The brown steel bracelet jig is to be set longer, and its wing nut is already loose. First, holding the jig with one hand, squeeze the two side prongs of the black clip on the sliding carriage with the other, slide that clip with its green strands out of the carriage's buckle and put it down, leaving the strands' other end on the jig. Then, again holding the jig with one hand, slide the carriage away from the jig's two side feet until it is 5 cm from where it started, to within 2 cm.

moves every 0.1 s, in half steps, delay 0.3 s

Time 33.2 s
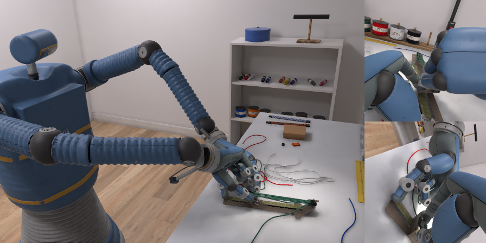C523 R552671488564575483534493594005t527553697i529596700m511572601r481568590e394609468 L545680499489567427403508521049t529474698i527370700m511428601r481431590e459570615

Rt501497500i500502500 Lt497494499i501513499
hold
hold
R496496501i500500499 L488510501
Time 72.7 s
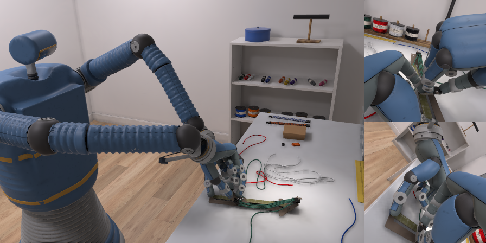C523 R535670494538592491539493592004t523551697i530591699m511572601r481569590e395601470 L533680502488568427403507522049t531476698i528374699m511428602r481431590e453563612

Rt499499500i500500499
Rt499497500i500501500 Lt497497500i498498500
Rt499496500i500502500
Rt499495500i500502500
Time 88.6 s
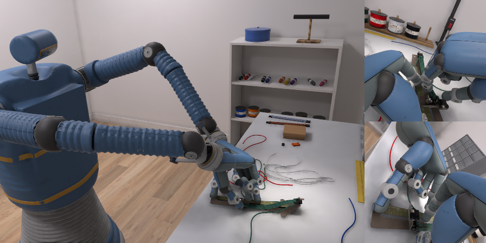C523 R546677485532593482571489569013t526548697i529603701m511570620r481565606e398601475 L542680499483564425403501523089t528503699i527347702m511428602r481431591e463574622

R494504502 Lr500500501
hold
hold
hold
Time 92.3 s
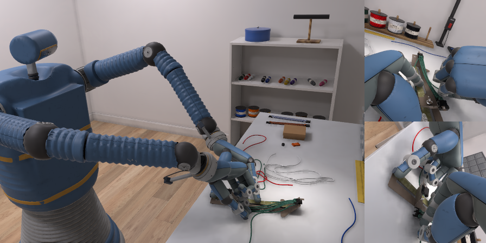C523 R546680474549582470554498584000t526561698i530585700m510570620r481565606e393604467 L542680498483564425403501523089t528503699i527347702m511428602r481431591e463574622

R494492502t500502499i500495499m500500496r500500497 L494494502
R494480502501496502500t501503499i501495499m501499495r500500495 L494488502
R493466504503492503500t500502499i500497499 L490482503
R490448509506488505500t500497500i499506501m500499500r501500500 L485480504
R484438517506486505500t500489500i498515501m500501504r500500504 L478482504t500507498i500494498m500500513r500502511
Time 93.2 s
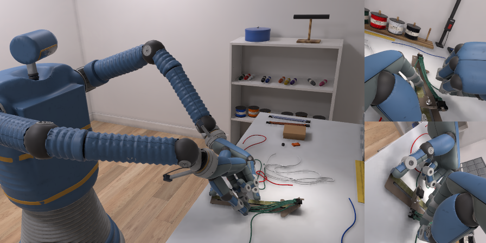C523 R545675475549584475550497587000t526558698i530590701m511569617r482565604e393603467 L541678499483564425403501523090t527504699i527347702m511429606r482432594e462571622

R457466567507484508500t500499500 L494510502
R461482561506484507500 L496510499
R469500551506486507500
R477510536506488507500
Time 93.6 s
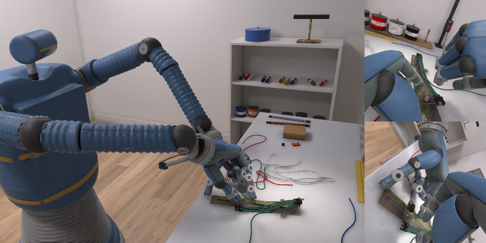C523 R539664483548586482541496591013t526548698i528602700m511570620r482565607e390596465 L538679500484564425403503523095t527509698i527347701m511430620r482435606e459568618

R488510522 L496496501
R493506512
hold
hold
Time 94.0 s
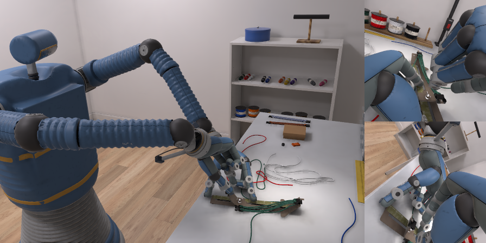C523 R535664491547587487535495593013t526547698i529602700m511570620r482565607e390596464 L538680500484564425403503523095t527509698i527346701m511430620r482435606e460569618

hold
hold
hold
L492494502
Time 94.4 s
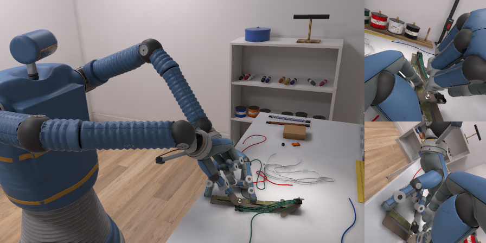C523 R535665492546588489534494594014t526547698i529602700m511570620r482565607e391597465 L538680500484564425403503523095t527509698i527346701m511430620r482435606e460569618

hold
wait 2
L494496500
hold
hold
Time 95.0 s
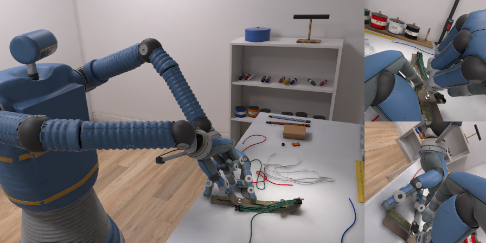C523 R535665492546588489534494594014t526547698i529602700m511570620r482565607e391597465 L538680500484564425403503523095t527509698i527346701m511430620r482435606e459569618

R496508501t500501500 L497494497506500498500
R496520501t500504499i500497499m500500498r500500498 L501492496512498497500
R496528501t501500500i500501500m499500500r500500499 L502492493515498496500
R496526501t500502500i500498500m500500499r500500499 L502492493517498495500
R496516501t500505499i500496499m500500495r500500496 L501494496513498496500
Rt501507499i501494499m500499495r500500495
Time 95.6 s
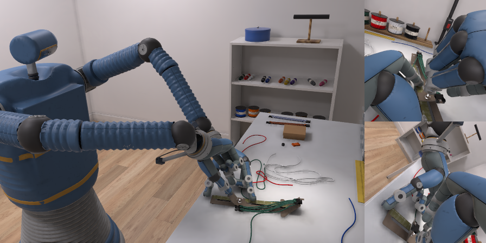C523 R535667492546588489534494594011t526549697i529601699m511570619r482565606e391598465 L538680499485566427403503523095t527509698i527346701m511430620r482435606e458567616

Rt500497501i500502501m500500503r500500502
Rt500496501m500500505
Rt500501500i499500500m500500502r500500503
Rt501510498i501491498m500500495r500501496
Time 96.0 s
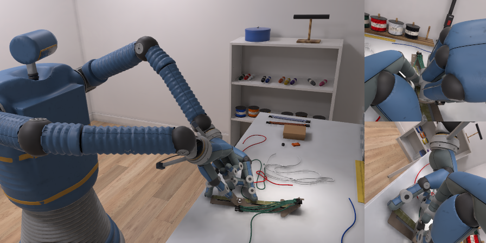C523 R535670492546588489534494594006t526552697i529597699m511570615r482565602e391599465 L539679499487571431403503522095t527509698i527346701m511430620r482435606e456566614

Rt502514497i502487497m500499495r500500495
Rt502512497m500500495r500500495
Rt502509498i501493498m500500495r500500495
Rt501505499i500497499m500500495r500501495
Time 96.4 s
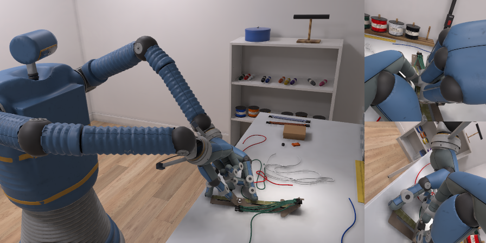C523 R535670492546588489534494594005t526552697i529596699m511570616r482565603e391599465 L539679499487571431402503522095t527509698i527346701m511430620r482435606e455565613

Rt501504499i500498499m500500495r500501496
Rm500500495r500501496
Rt501506499i500496499m500500495r500501496
Rt501504499i500497499m500501496r500501497
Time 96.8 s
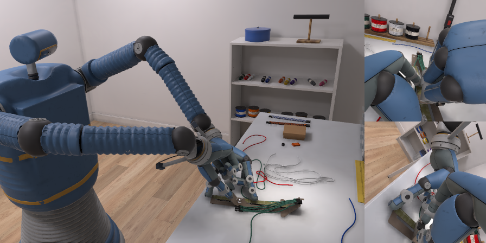C523 R535670492546588489534494594004t526553698i529596699m511570610r482566596e391599465 L539679499487571431402503522095t527509698i527346701m511430620r482435606e455565613

Rm500501497r500502498
Rt501506499i500496499m500501498
Rr500501499
Rt502507498i501495499m500501499 L500494500498500501500
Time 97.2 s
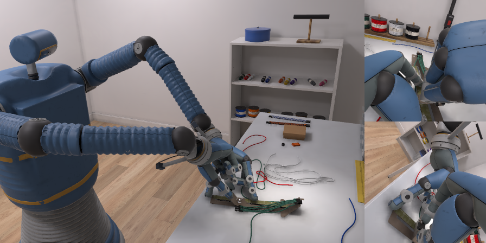C523 R535670492546588489534494594005t526552698i529596699m511571603r482568592e391599465 L539679499487571431402503522095t527509698i527346701m511430620r482435606e455565613

Rt502508498i501494499 L506492498495500504500
Rt502509497i501492498r500500499 L512492499491502505500
Rt502510497i501491497 L515494500489502505500
Rt502511497i501491497 L515498502489502505500
Rt502512497i501490497 L509504504489500505500
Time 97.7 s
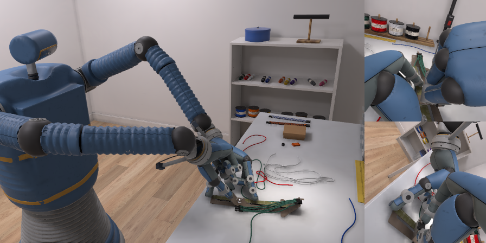C523 R535670492546588489534494594005t526553697i529596699m511572602r481569591e391599465 L540679498486570430402502522095t527509698i527346701m511430620r482435606e457567615

Rm500500499
hold
L496498501
hold
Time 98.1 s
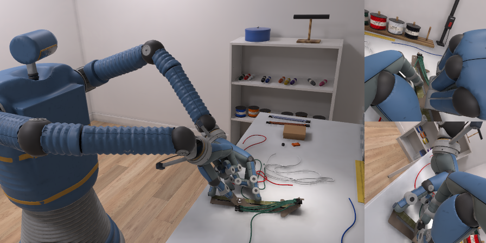C523 R535670492546588489534494594005t526553697i529595699m511572601r482568590e391599465 L542679498484566427403501523095t527509698i527346701m511430620r482435606e463572622

hold
R492496502
R485496504501500498500
R477496507503500497500e494522485
R469496509t502510498i501493498
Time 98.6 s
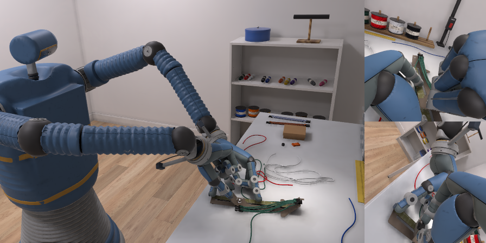C523 R535670492546588489534494594005t526553697i529595699m511572601r482568590e391599465 L542679498484565426403501522095t527509698i527346701m511430620r482435606e463573622

R467496509506500498500t502506499i501496499r500501500
R465498508506500498500t501504499i500498499
R469498507t502506499i501496499m500500501
R474498505506498498500t502507498i501494498
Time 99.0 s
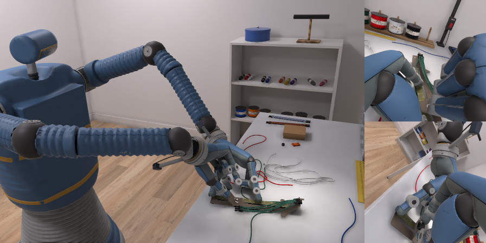C523 R531670493547588490534492594005t526553698i529596699m511572601r481569590e387599460 L542679498484565426403501522095t527509698i527346701m511430620r482435606e463573622

R483496505t502508498i501492498
Rt502509498i501491498
Rt502510497i501490497
R497498503t502511497i501490497
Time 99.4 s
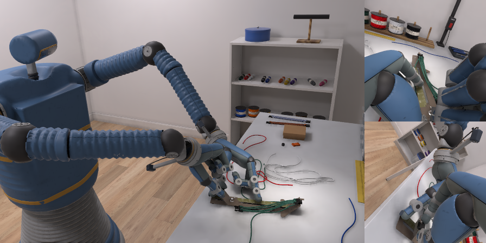C523 R528670494548587492534490594005t526554697i530596699m511572602r481569590e383599456 L542679498484565426403501522095t527509698i527346701m511430620r482435606e463573622

Ri502489497
Rm500500499
Rt502509498i501492498
Rt501503499i500497499m499500500
Rt500499500i500501500m500500501
Rt500498500i500502500
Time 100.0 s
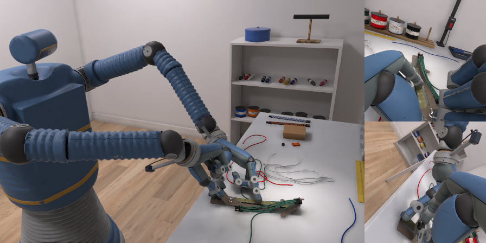C523 R527670494548588493533489594004t526554697i529596699m511572601r482569590e382600455 L542679498484565426403501522095t527509698i527346701m511430620r482435606e463573622

Rt500497500i499503500
Rt500497500i499504500
Rt501497500i500502500
Ri500501500
R496492501t501495500i499502500m500499502r500499502
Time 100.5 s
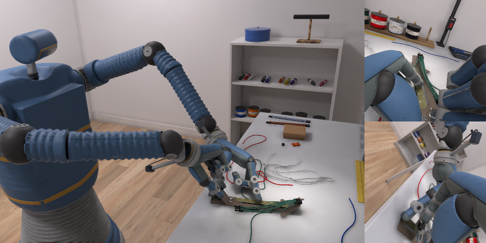C523 R527670494548588493533489594010t525550697i529600700m511572602r481569590e383600455 L542679498484565426403501522095t527509698i527346701m511430620r482435606e463573622

R496480499t501485500i498512500m500497506r500498507
R495464497t501483500i498516500m500496508r500496510
R491442490t500489500m499499511r500497511 L490488501501500498500
R484426480i499506500r500498508 L488480501501500496500
